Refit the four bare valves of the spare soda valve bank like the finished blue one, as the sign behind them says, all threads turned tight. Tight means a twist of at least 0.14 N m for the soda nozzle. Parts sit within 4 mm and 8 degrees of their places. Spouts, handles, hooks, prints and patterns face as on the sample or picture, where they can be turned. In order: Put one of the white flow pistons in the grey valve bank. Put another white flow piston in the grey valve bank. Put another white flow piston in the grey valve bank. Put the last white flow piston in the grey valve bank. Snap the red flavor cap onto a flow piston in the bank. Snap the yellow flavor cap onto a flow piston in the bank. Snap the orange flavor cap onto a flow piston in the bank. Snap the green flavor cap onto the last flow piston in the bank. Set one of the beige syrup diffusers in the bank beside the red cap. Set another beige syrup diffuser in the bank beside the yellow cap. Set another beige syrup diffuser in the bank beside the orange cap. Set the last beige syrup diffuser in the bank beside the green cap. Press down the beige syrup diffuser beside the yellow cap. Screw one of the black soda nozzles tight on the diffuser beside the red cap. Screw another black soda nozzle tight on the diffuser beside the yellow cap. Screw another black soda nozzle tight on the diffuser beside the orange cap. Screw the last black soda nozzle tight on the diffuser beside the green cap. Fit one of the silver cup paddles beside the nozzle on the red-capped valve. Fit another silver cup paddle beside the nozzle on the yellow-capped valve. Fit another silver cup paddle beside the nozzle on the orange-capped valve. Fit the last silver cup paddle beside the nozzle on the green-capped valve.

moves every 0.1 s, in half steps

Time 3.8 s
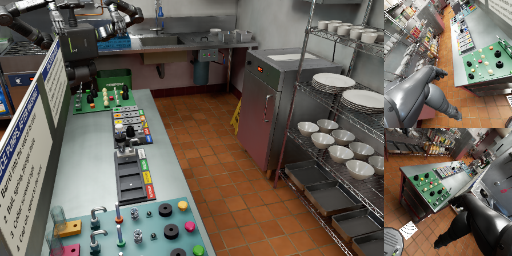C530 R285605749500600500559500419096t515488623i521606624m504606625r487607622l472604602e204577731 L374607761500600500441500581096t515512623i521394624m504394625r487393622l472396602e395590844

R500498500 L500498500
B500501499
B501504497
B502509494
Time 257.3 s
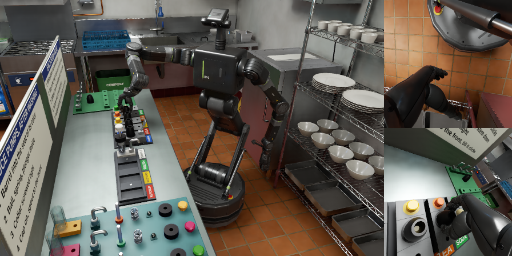C530 R411683618500600499416500555033t513524624i524572625m506571626r490543556l478542550e415617680 L641818684537568563535427559096t515512623i521394624m504394625r487393622l472396602e642690660

R500494496502610501500e531474422
R500492496502602501500e530478434
R500492496500562500500t509530490e518486466
R503492499501524498500t513530490m499481493e508492488
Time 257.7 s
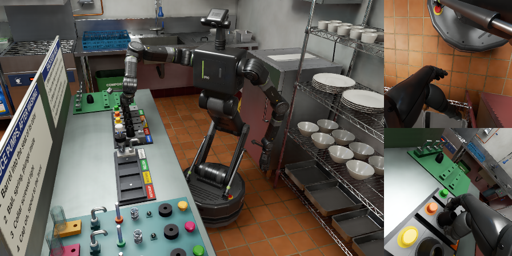C530 R410683617500600500459500591032t506525623i525570625m507573626r490543556l478542550e421613667 L641818684537568563535427559096t515512623i521394624m504394625r487393622l472396602e642690660

Rt516529490e501498498
Rt517530490
hold
Rt513522494i497490497m498486495
Rt504506499i499497499m499496499
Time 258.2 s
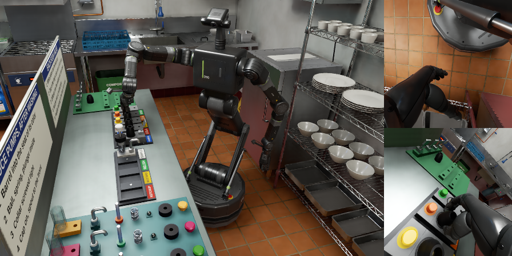C530 R410683617500600500459500591032t507524623i525570625m508574626r490543556l478542550e421613667 L641818684537568563535427559096t515512623i521394624m504394625r487393622l472396602e641690660

Rt499499500i500501500m500501500
Rt499499500i500501500m500501500
Rt499498500i500501500m500501500
Rt500498500i500501500m500501500
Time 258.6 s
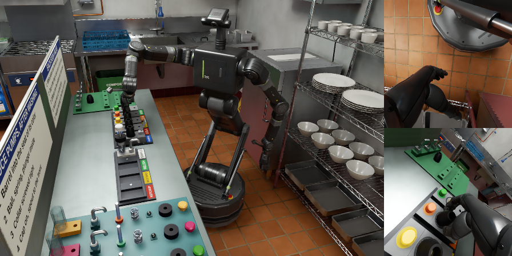C530 R411683617500600500460500592038t506522624i526573626m509576626r490543556l478542550e421613667 L641818684537568563535427559096t515512623i521394624m504394625r487393622l472396602e641690660

Rt502493500i499505500m500505499r500499502l500499501
Rt505494500i498505499m499504499r500498504l500499503
Rt506497500i497504499m498501499r500497505l501498506
Rt505500501i499500500m498497500r500499506l500499504
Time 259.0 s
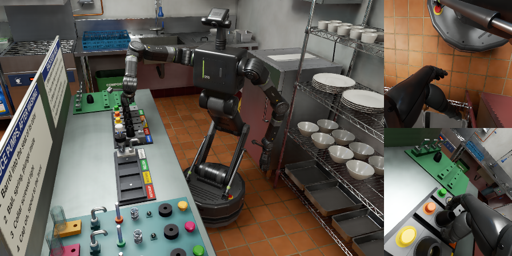C530 R411682617500600500460500592047t512516624i523578625m507579625r490541560l478540555e421613667 L641818684537568563535427559096t515512623i521394624m504394625r487393622l472396602e642690660

R498496499
R498480499t502500501r500501503l500500502
R496462500t502497500i500502500m500503500r500500502
R484448510t501497500m500503500r500500502e501468518
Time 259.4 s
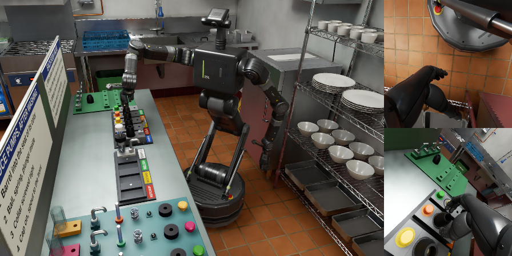C530 R410677618500600500460500591048t515515625i524578625m506579626r490541564l478540557e421611668 L641818684537568563535427559096t515512623i521394624m504394625r487393622l472396602e642690660

R464446525500498500500l501500502e498458532
R440458545r500499501e490468550
R420474560500496500500r500499501e484482565
R411488569500496500500l500499501
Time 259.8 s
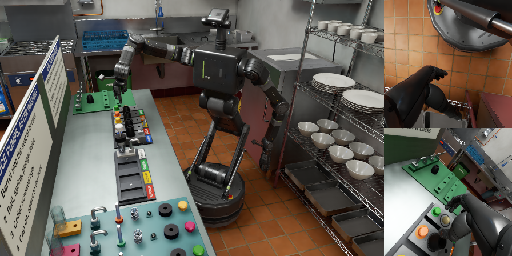C530 R397669628500600500458500591051t515514625i524579625m506580626r490540566l479540559e419605678 L641818684537568563535427559096t515512623i521394624m504394625r487393622l472396602e642690660

R409494570500496500500
R409498570
R409500569502496501500
R409504569
